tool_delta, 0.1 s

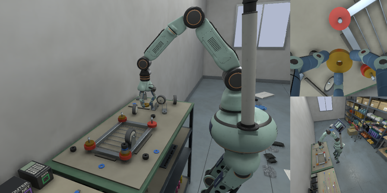R -15 450 1112, -1 100 1, -100 -1 -6, 40, tips 0 -27 147, 25 15 147, -24 14 146. Base. Camera 607, -2 34 94, 100 4 0

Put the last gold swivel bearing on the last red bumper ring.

R539478491501501500485t500511496i487492495m512492495 B500500500
